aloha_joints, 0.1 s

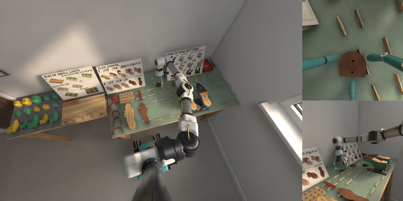R joints 72 30 -66 38 -110 94 60, 665 -298 827, -16 1 -99, -57 82 10, 68, tips 0 -40 199, 35 20 199, -35 20 199. Torso joints 377. Base. Camera 57 -25 1879, 39 -12 -91, -29 -96 0
[1.253, 0.517, -1.154, 0.657, -1.919, 1.638, 1.053, 0.39, 0.000, -0.040, 0.199, 0.035, 0.020, 0.199, -0.035, 0.020, 0.199, 0.377, 0.000, 0.000, 0.000]

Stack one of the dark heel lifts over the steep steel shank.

[1.244, 0.513, -1.155, 0.650, -1.920, 1.624, 1.051, 0.39, 0.000, -0.041, 0.199, 0.035, 0.021, 0.199, -0.035, 0.021, 0.199, 0.377, 0.000, 0.000, 0.000]
